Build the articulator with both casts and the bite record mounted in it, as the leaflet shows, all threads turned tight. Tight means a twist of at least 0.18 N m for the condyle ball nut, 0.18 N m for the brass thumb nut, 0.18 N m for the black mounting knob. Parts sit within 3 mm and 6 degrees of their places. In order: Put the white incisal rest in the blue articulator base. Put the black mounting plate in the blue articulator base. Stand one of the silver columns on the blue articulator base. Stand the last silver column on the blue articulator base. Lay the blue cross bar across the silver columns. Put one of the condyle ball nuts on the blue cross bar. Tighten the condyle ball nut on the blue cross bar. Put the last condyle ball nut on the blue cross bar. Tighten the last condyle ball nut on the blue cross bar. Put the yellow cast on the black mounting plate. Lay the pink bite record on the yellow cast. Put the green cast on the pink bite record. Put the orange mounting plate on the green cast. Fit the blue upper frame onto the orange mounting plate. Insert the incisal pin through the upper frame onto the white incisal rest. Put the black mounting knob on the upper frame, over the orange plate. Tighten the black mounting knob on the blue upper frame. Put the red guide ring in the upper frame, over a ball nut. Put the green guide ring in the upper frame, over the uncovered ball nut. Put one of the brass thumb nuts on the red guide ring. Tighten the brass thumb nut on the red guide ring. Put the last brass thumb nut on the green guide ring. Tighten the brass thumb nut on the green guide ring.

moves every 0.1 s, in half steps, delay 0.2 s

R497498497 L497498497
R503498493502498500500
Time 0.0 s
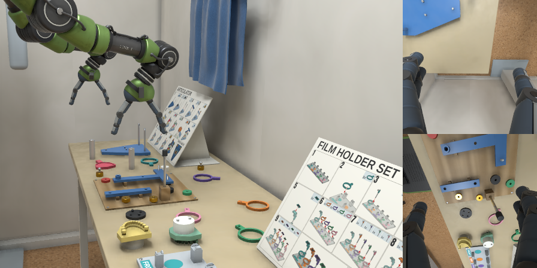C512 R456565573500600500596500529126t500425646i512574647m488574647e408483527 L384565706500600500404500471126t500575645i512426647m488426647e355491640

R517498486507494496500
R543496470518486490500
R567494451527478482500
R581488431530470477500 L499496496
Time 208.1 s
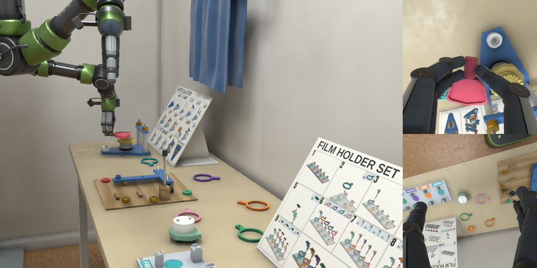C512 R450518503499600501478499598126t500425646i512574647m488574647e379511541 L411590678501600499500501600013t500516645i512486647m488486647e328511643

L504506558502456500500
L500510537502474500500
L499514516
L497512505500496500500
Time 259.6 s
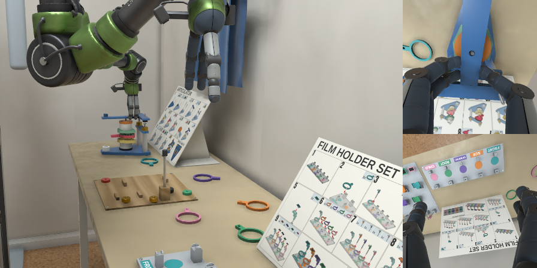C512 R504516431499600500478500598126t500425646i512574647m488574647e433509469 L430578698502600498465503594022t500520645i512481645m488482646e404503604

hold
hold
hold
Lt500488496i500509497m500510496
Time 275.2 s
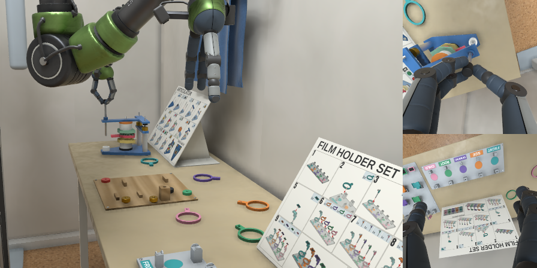C512 R504516431499600500478499598126t500425646i512574647m488574647e433509468 L403563689506600499401507515003t500511644i512489646m488492646e398504603

L498534498
L498522498
hold
hold
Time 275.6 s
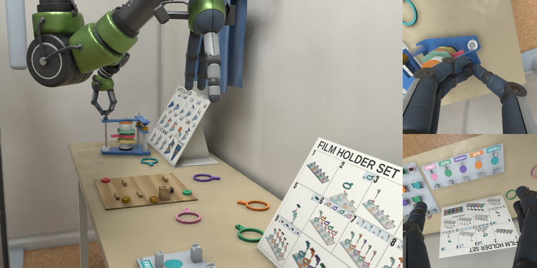C512 R504516431499600500478499598126t500425646i512574647m488574647e433509468 L403573689506600499401507515003t500511644i512489646m488492646e399503604

hold
L500500498t500490496i500512495m500507498
Lt500497499i500504499m500502500
Lt500501500i500499500m500499500
Lt500502500i500498500m500498500
Lt500503500i500497500m500497500
Lt500504500i500496500m500496500
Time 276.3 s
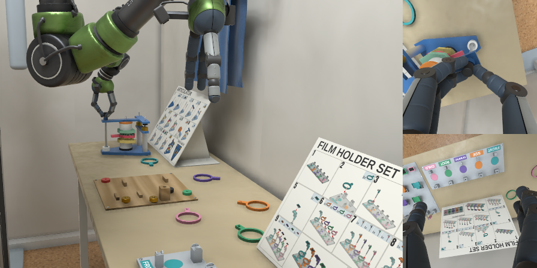C512 R504516431499600500478499598126t500425646i512574647m488574647e433509469 L403575689506600499401507515006t500513645i512488647m488491647e399503604

L498498498t500512500i500488499m500485499
Li500489500m500487500
Lt500507500i500493500
hold
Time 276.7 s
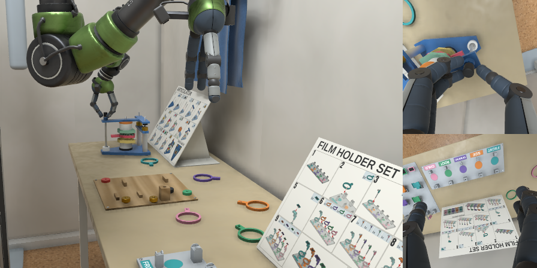C512 R504516431499600500478499598126t500425646i512574647m488574647e433509468 L403575689506600499401507515022t500521645i512481646m488482646e399503604

Lm500499500
Lt500500501
hold
hold
hold
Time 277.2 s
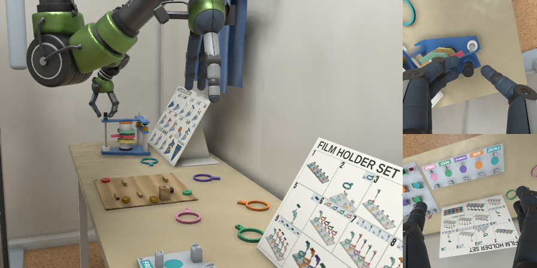C512 R504516431499600500478499598126t500425646i512574647m488574647e433509468 L403575689506600499401507515032t500525646i512476646m488476646e399503604

L500478498t500504500i500496500m500496500
L500456498t500507500i500493500m500493500
L506440490
L516440478500498500500
L539466453500492500500
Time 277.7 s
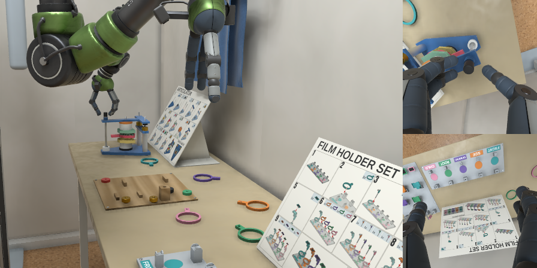C512 R504516431499600500478500598126t500425646i512574647m488574647e433509469 L403571689507600499401507515038t500528646i512473647m488473646e398503603

L560498428500488500500
L573520411498484500500
L577526404498484500500
L577526404498486498500
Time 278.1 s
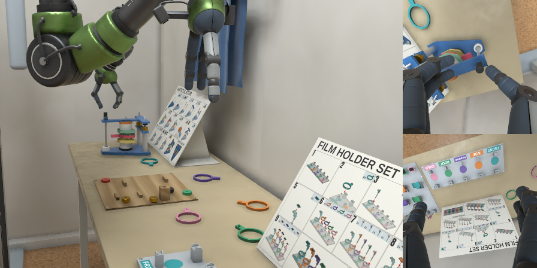C512 R504516431499600500478500598126t500425646i512574647m488574647e433509469 L410565682506600500401506511045t500532646i512469647m488469646e399505598

L575528402498490498500
L573528400498490498500
L572528399500492500500
L572528399502494498500
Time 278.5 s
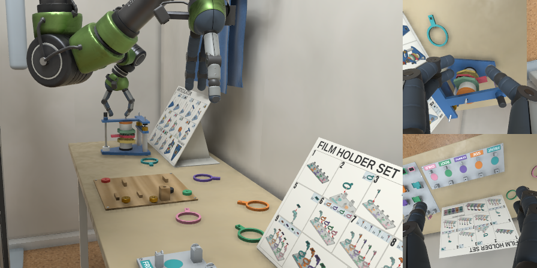C512 R504516431499600500478500598126t500425646i512574647m488574647e433509469 L424570665506600500400506502046t500532646i512469647m488469646e399507588

L570528399502496498500
L568528395503496495500
L568528395503498493500
L565528394504500491500
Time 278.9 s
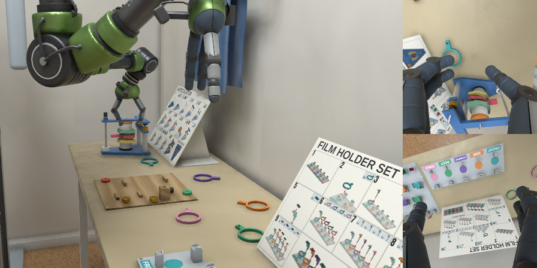C512 R504516431499600500478500598126t500425646i512574647m488574647e433509469 L437575647506600501400506498046t500532646i512469647m488469646e398508580

L563528394502502491500
L563528394
L563528394499504494500
L563528392
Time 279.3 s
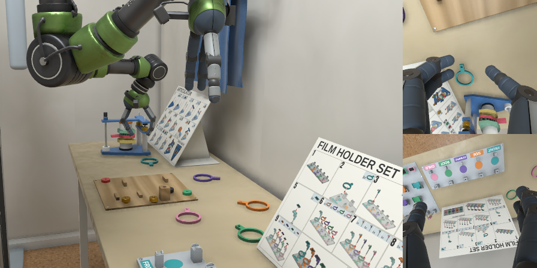C512 R504516431499600500478499598126t500425646i512574647m488574647e433509469 L449580628509599504400509498046t500532646i512469647m488469646e394509574

L560530391497504497500
L558530391495504497500
L558528391
L558528389494502501500
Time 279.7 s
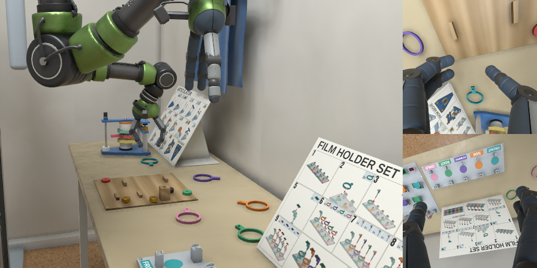C512 R504516431499600500478499598126t500425646i512574647m488574647e433509468 L460585609511599504401511499046t500532646i512469647m488469646e394509574

L558528389495502505500
L555528394493500508500
L549526404495498507500
L535530427495498505500
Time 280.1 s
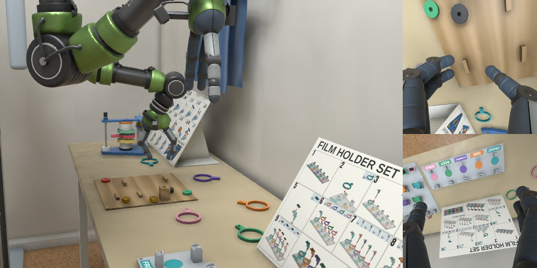C512 R504516430499600500478499598126t500425646i512574647m488574647e433509469 L471591589509600502400509501046t500532646i512469647m488469646e401508574

L521532455
L508522480
L503510493498500500500
hold
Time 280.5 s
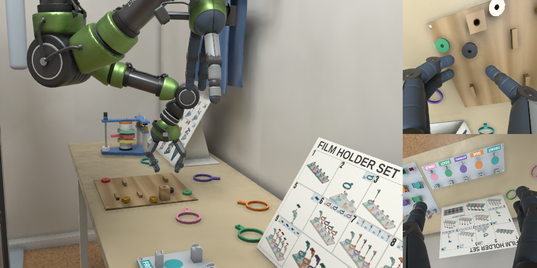C512 R505516430499600500478499598126t500425646i512574647m488574647e433509469 L478596575505600501400505500046t500532646i512469647m488469646e412507573

hold
hold
hold
hold
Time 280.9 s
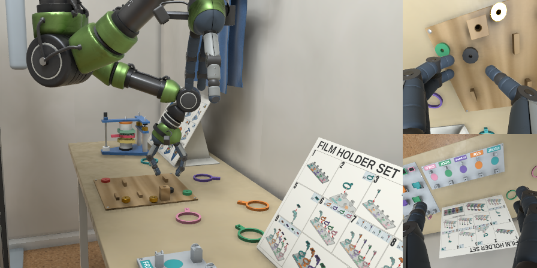C512 R504516430499600500478499598126t500425646i512574647m488574647e433509469 L478598574505600500400505500046t500532646i512469647m488469646e414506573

hold
L498500502
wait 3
L498518500
L496536501
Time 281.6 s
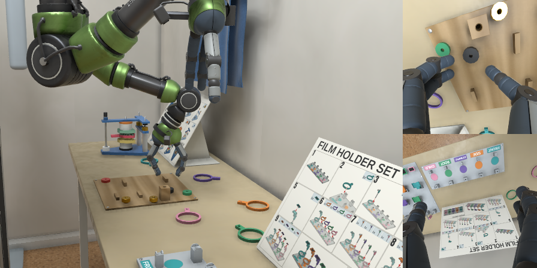C512 R504516430499600500478499598126t500425646i512574647m488574647e433509469 L478598575505600500400505500046t500532646i512469647m488469646e414506573

L496554501500498500500
L496560501
L498552498
L498538498
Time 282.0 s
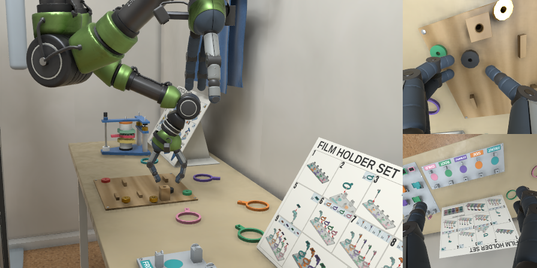C512 R504516430499600500478499598126t500425646i512574647m488574647e433509469 L478605575505600500400505499046t500532646i512469647m488469646e417505573

hold
L496508501
hold
hold
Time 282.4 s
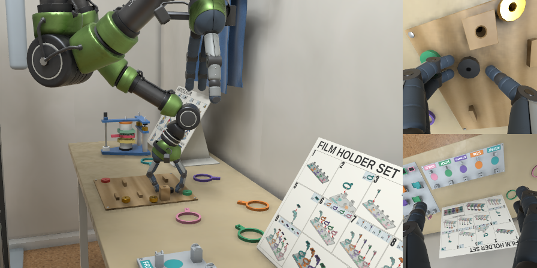C512 R505516430499600500478499598126t500425646i512574647m488574647e433509469 L478611574505600500400505499046t500532646i512469647m488469646e423503573

hold
Lt500495500i500504500m500504500
L498498500t500489500i500511500m500511500
Lt500493498i500505499m500505499
Lt500497500i500502500m500502500
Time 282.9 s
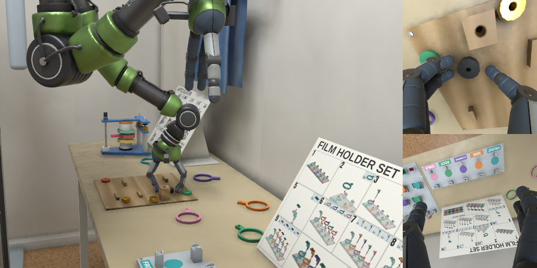C512 R504516430499600500478499598126t500425646i512574647m488574647e433509469 L478611574505600500400505499044t500531646i512470647m488470646e423503573

Lt500498500i500501500m500501500
Lt500488497i500509498m500509498
Lt500497500i500503500m500502500
Lt500497500m500502500
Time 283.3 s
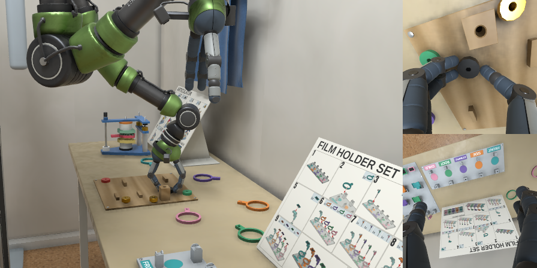C512 R504516430499600501478499598126t500425646i512574647m488574647e433509469 L478611574505600500400505499030t500523645i512476646m488476646e423503573

Lt500488495i500510497m500509497
Lt500478490i500517494m500516494
L498496500t500478490i500518494m500517494
L498484502t500480492
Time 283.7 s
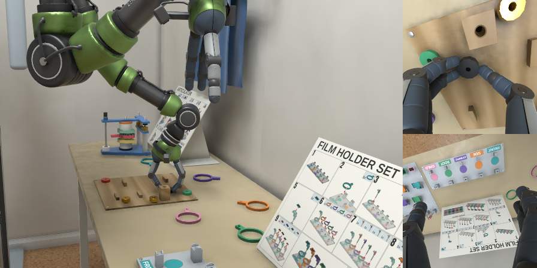C512 R505516430499600500478499598126t500425646i512574647m488574647e433509469 L478611574505600500400505499025t500520645i512477646m488478646e423503573

L495470505500494500500t500480492i500519493m500518494
L488458521498476500500
L480454539498456500500
L473450557496438501500
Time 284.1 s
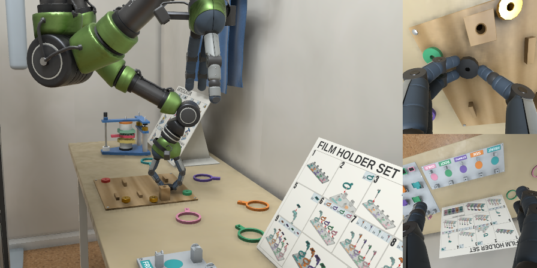C512 R505516430499600501478499598126t500425646i512574647m488574647e433509469 L478608575505600500400505497024t500519644i512478646m488478646e421504573

L469448566496426501500
L466446571494420501500
L466446571496418501500
L466446571497418503500
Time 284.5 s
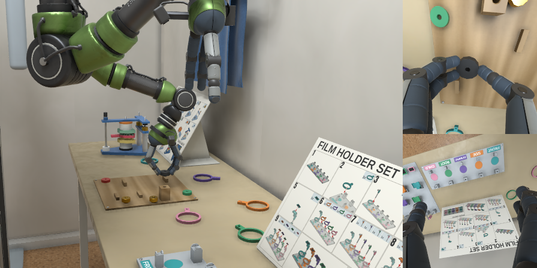C512 R504516430499600501478499598126t500425646i512574647m488574647e433509469 L473599585504600500409504459024t500519644i512478646m488478646e411507576

L466448569497418503500
L468448568497418503500
L466448569497418503500
L468448570497418503500
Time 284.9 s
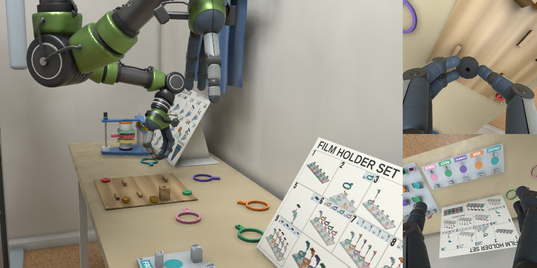C512 R504516430499600501478499598126t500425646i512574647m488574647e433509469 L468590598503600499441501419024t500519644i512478646m488478646e402508577

L466448571498418502500
L468448570498418502500
L466450569498418502500
L466454571498418502500
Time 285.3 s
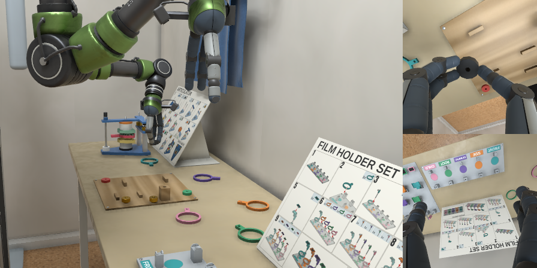C512 R504516431499600501478499598126t500425646i512574647m488574647e433509469 L462580610503600498489499401024t500519644i512478646m488478646e397509576

L467458573498418502500
L465464575498418502500
L463468577498418502500
L462478580499418504500
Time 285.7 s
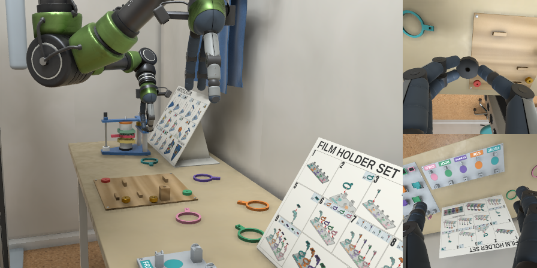C512 R504516431499600500478499598126t500425646i512574647m488574647e433509468 L456572623502600498539497408024t500519644i512478646m488478646e394509575

L461486584499418504500
L459494586501420504500
L458496589501418504500
L456498591501418504500t500481492
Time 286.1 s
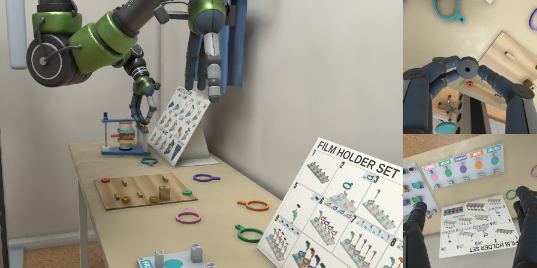C512 R504516431499600500478499598126t500425646i512574647m488574647e433509468 L450569638501600497580497440024t500519644i512478646m488478646e393509575

L457498593501418504500
L457500593501418504500
L455498596501418506500
L454500598501418506500
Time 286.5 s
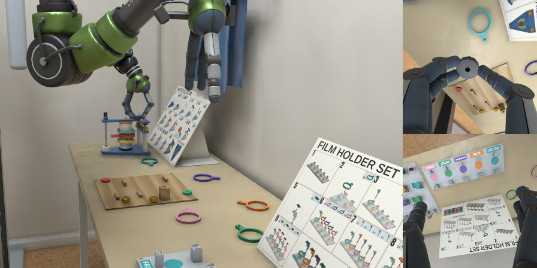C512 R504516431499600500478499598126t500425646i512574647m488574647e433509469 L442569655500600496599499486024t500519644i512478646m488478646e394509578

L454498600503418505500
L454500602503418505500
L454498602503420505500
L452498602503422505500
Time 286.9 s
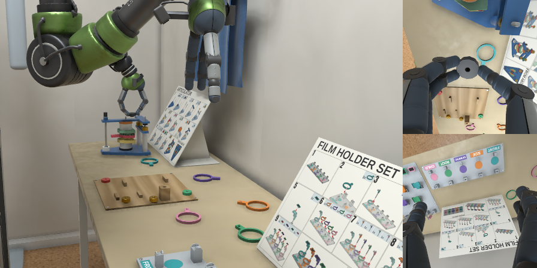C512 R504516431499600500478499598126t500425646i512574647m488574647e433509469 L434569672499600496593502537024t500519644i512478646m488478646e395508584

L454498598503424505500
L462502582503438505500
L472506561501454506500
L483512534501474504500
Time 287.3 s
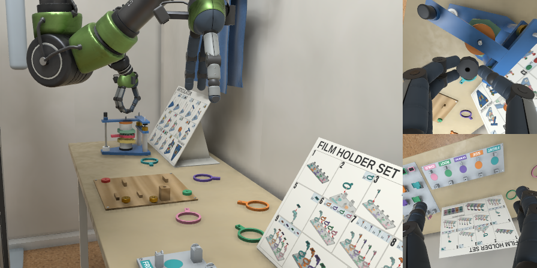C512 R504516431499600500478499598126t500425646i512574647m488574647e433509469 L426569691499600495564504576024t500519644i512478646m488478646e396506594

L493514514
L498510500502496502500
L500504498
hold
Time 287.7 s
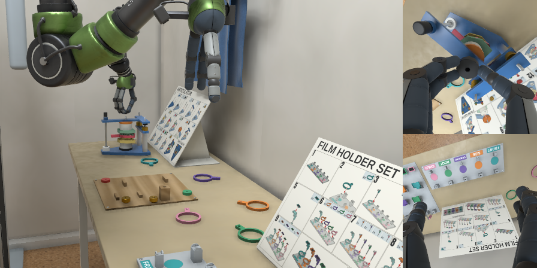C512 R504516431499600500478500598126t500425646i512574647m488574647e433509469 L423571697498600495551505586024t500519644i512478646m488478646e397504601

L498498498
hold
hold
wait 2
L499496496
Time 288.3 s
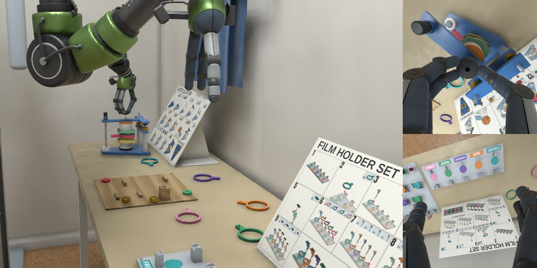C512 R504516431499600500478500598126t500425646i512574647m488574647e433509469 L423572697497600496551505586024t500519644i512478646m488478646e398504600

hold
hold
L498498498
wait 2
L502504498
L504508499498502500500
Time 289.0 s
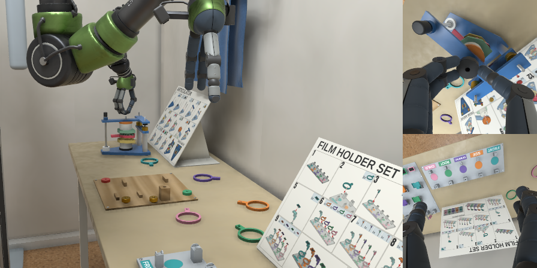C512 R504516431499600500478499598126t500425646i512574647m488574647e433509469 L423572697497600496551505586024t500519644i512478646m488478646e398505600

L504510499t500482493i500520492m500518493
L502508500
L500508498
L498508498
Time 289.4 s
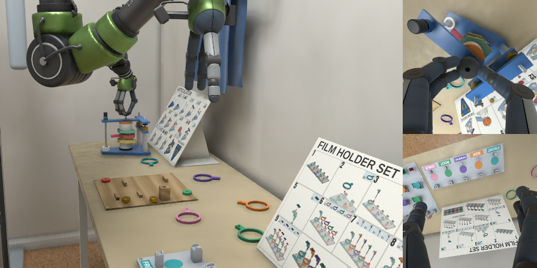C512 R504516431499600500478499598126t500425646i512574647m488574647e433509469 L424573697497600495552506585024t500520644i512478646m488478646e398504601

L497512497t500480492i500519493m500518494
L497514497
L500510498
hold
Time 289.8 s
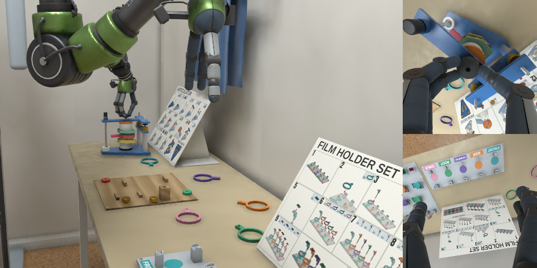C512 R504516431499600500478499598126t500425646i512574647m488574647e433509469 L424575697497600495552506585024t500520644i512478646m488479645e398504601

hold
hold
L500504498500542500500
L502504498498586500500
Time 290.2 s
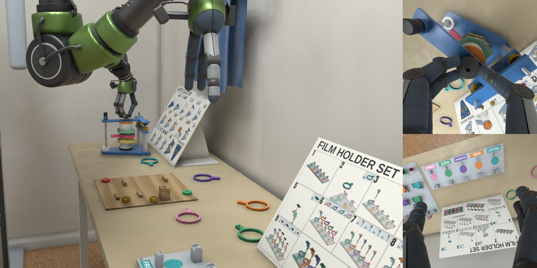C512 R504516430499600500478499598126t500425646i512574647m488574647e433509469 L424576697497600495552506585024t500520644i512478646m488479645e398504602

L503504497500618500500
L503504497500628500500
L501504496500632498500
L501504494500632498500
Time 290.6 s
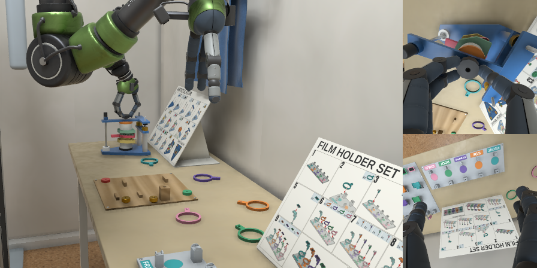C512 R504516430499600500478499598126t500425646i512574647m488574647e433509468 L424576697494600497586507550024t500520644i512478646m488479645e398503605

L499504494498632498500
L499504494498632498500
L497504495498634498500
L496504493498634498500
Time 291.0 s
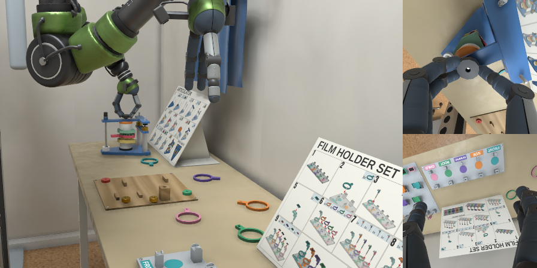C512 R504516431499600501478499598126t500425646i512574647m488574647e433509468 L424576696493600503596507472024t500520644i512478646m488479645e398498615

L495504495496632501500
L495504495496632501500
L495504495498632500500
L495504497498632500500
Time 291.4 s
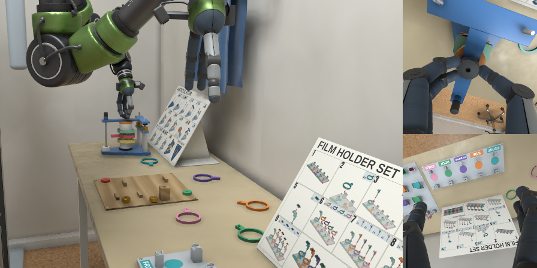C512 R504516430499600500478499598126t500425646i512574647m488574647e433509468 L424576696497600506545507411024t500520644i512478646m488479645e401491627

L495502497498632502500
L494504499498632502500
L494504499498632502500
L496504501498632502500
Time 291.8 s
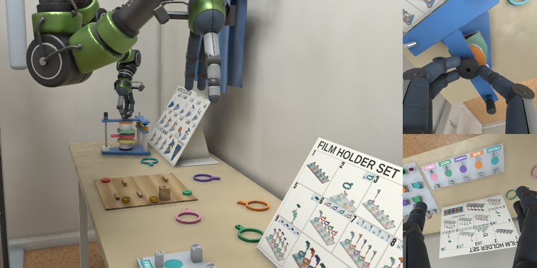C512 R504516431499600500478499598126t500425646i512574647m488574647e433509468 L423576696503600506467507406024t500520644i512478646m488479645e406486632

L496504501500634502500
L496504501500634502500
L496504501500632502500
L498504502500632502500
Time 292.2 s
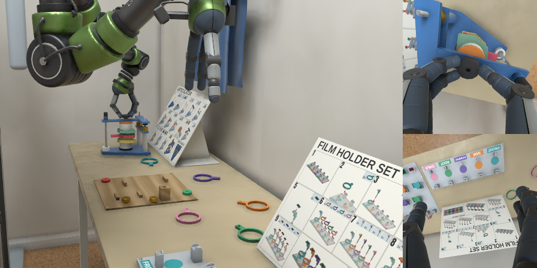C512 R504516431499600500478499598126t500425646i512574647m488574647e433509469 L423576696506600502409507460024t500520644i512478646m488479645e409490626

L498504502502632502500
L500504502502632502500
L500504502502632500500
L502504502502632500500
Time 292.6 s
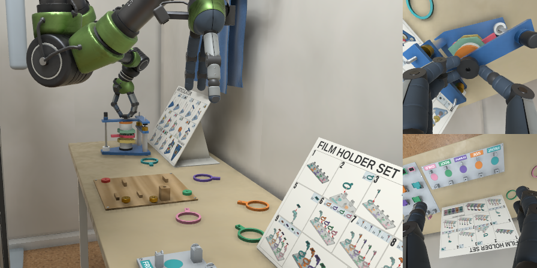C512 R504516431499600500478499598126t500425646i512574647m488574647e433509469 L423576697506600497408507538024t500520644i512478646m488479645e407497615

L502504500502632500500
L502502498502626500500
L502502498502592500500
L500502498504550499500
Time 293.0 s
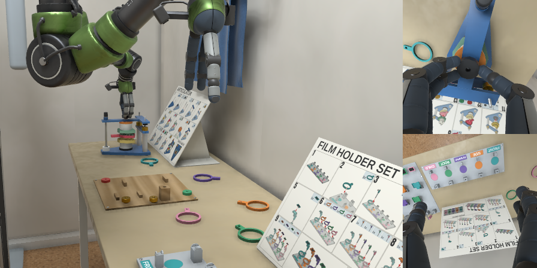C512 R504516431499600500478499598126t500425646i512574647m488574647e433509469 L423576697502600493464507593024t500520644i512478646m488479645e403502605

hold
hold
hold
Lt500483494i500517494m500515495
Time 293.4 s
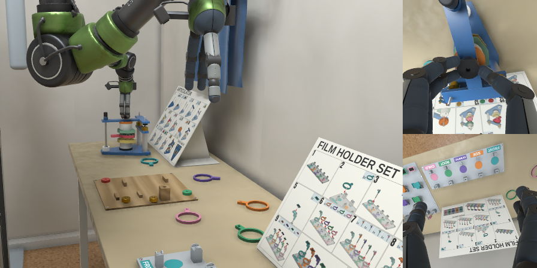C512 R504516431499600500478499598126t500425646i512574647m488574647e433509469 L424576697500600495495505600024t500520644i512478646m488479645e400504601

Lt500493498i500507498m500507498
L499502496498500500500t500501500i500499500m500499500
Lt500502500i500498500m500498500
Lt500503500i500497500m500497500
Lt500503500i500496500m500496500
Li500497500m500497500
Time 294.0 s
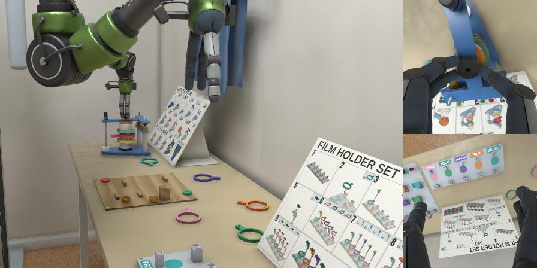C512 R504516431499600500478499598126t500425646i512574647m488574647e433509468 L424576697500600494495506600028t500522645i512477646m488477646e400504601

Lt500503500i500499500
L498498498502498500500t500503500i500499500
L498492498504478501500i500499501m500499501
L496486501508452500500t500502501
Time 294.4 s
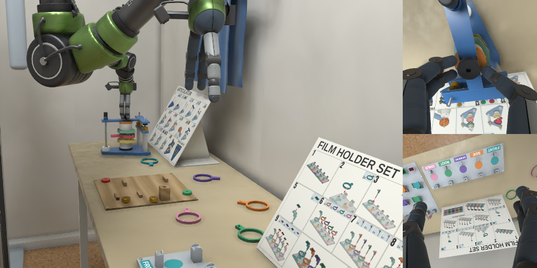C512 R504516431499600500478499598126t500425646i512574647m488574647e433509468 L424576697500600494495506600035t500526645i512474646m488474646e400504601

L496486499508420500500m500499501
L494492499504394501500m500499500
L496496499502378502500t500501500
L496496499500372502500
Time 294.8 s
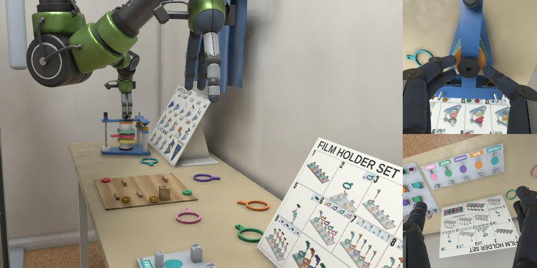C512 R504516431499600500478499598126t500425646i512574647m488574647e433509469 L423575697501600498462503593039t500529646i512472647m488473647e401504601

L496498499500370502500
L495498497500370502500
L497496495498370502500
L499496494498370500500
